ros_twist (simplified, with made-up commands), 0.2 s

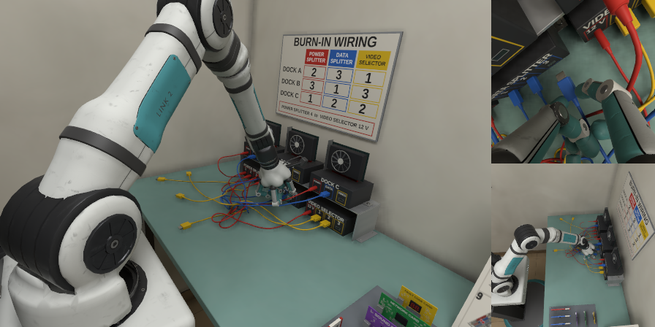R 667 258 864, 48 0 -88, -88 -2 -48, 39, tips 0 28 100, 14 -2 146, 16 22 108, -16 22 108, -14 -3 146. Base. Camera 51 -343 1305, 56 75 -36, 81 -58 6

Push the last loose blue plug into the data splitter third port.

twist: {linear: {x: 0.053, y: 0.045, z: -0.138}, angular: {x: 0.00, y: 0.00, z: 0.00}}
gripper: {position: 0.038}
thumb: {thumb_x: 0.000, thumb_y: 0.000, thumb_z: 0.000}
index: {index_x: 0.000, index_y: 0.000, index_z: 0.000}
middle: {middle_x: 0.000, middle_y: 0.000, middle_z: 0.000}
ring: {ring_x: 0.000, ring_y: 0.000, ring_z: 0.000}
little: {little_x: 0.000, little_y: 0.000, little_z: 0.000}
cmd_vel: {linear: {x: 0.000, y: 0.000}, angular: {z: 0.00}}
